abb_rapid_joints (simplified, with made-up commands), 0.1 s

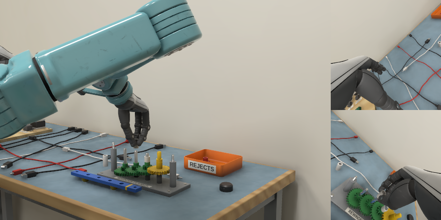R joints 130 34 -119 120 61 -66 95, 532 -125 106, 7 0 -100, 100 0 7, 1, tips 15 39 123, 25 59 126, 6 50 124. L joints 79 63 -33 129 72 -105 51, 459 292 206, 0 0 -100, -100 0 0, 96, tips 15 12 123, 21 -106 124, 4 -106 125. Torso joints 224. Base. Camera -269 -860 375, 77 61 -17, 62 -78 -1
T_ROB_R: MoveAbsJ [130.3,34.5,-118.8,120.4,61.1,-65.5,94.8], v10, fine, tool0;
T_ROB_R: g_MoveTo 0.8;
T_ROB_R: Set_thumb [15.0,38.8,123.4];
T_ROB_R: Set_index [25.1,58.8,125.8];
T_ROB_R: Set_middle [6.1,50.5,124.3];
T_ROB_L: MoveAbsJ [79.2,63.2,-33.0,129.4,72.2,-104.6,51.5], v10, fine, tool0;
T_ROB_L: g_MoveTo 96.0;
T_ROB_L: Set_thumb [15.2,12.0,123.1];
T_ROB_L: Set_index [21.2,-105.7,124.2];
T_ROB_L: Set_middle [4.1,-106.2,125.3];
Set_torso [224.4];
Set_base [0.0,0.0,0.0];

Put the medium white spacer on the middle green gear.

T_ROB_R: MoveAbsJ [130.3,34.8,-118.9,120.9,60.8,-65.7,95.3], v20, fine, tool0;
T_ROB_R: g_MoveTo 0.0;
T_ROB_R: Set_thumb [16.0,47.8,120.3];
T_ROB_R: Set_index [22.7,50.2,122.5];
T_ROB_R: Set_middle [6.2,49.9,123.9];
